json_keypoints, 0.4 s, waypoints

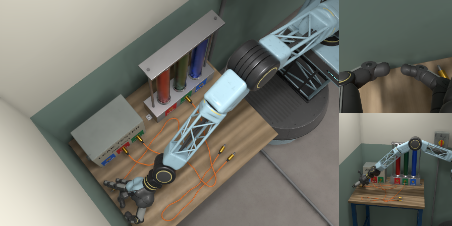R 1108 -6 59, 76 0 -65, -19 -96 -22, 19, tips 0 -22 158, 30 125 157, 0 20 160, -30 126 155. Base. Camera 994 130 1448, -19 -22 -96, -75 66 0
{"arm": {"points": [1016.7, -6.2, 136.6, 1111.6, 12.4, 62.9, 1104.1, -24.9, 54.2], "thumb": [0.0, -22.3, 157.7], "index": [30.3, 124.9, 156.8], "middle": [0.0, 20.0, 159.9], "ring": [-30.3, 126.3, 155.3]}, "base": [0.0, 0.0, 0.000]}

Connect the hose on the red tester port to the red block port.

{"arm": {"points": [1017.0, 42.1, 136.1, 1112.4, 59.2, 62.5, 1104.1, 21.4, 53.7], "thumb": [0.0, -22.4, 158.0], "index": [30.3, 126.8, 155.0], "middle": [0.0, 20.5, 159.6], "ring": [-30.3, 126.7, 155.2]}, "base": [0.0, 0.0, 0.001]}
